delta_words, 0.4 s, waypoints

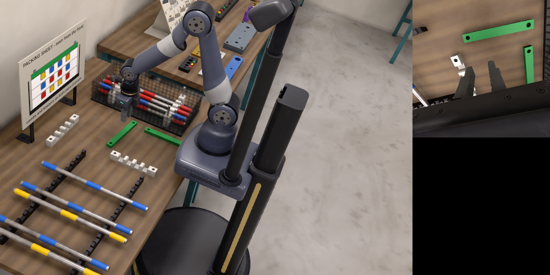R -79 1176 1443, 0 100 1, 35 -1 94, 27. Base. Camera 2137, 14 64 76, 98 -21 0

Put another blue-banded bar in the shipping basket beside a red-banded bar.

R left 38 down 1 near 149 tipaway 0 B500500500
